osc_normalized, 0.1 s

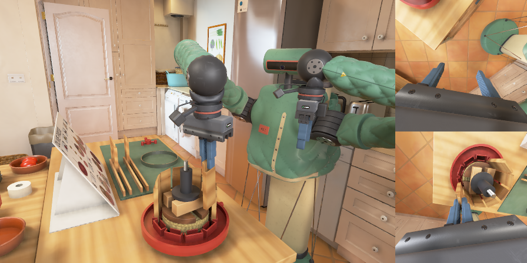R 786 260 237, -9 -2 -100, 26 -97 0, 6. L 493 342 260, 0 0 -100, -94 -34 0, 76. Base. Camera 1151 673 476, -60 -75 -28, -79 62 2

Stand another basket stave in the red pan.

[0.002, -0.001, -0.098, 0.000, 0.000, 0.000, 1.00, 0.000, 0.000, 0.000, 0.000, 0.000, 0.000, -0.38, 0.000, 0.000, 0.000]
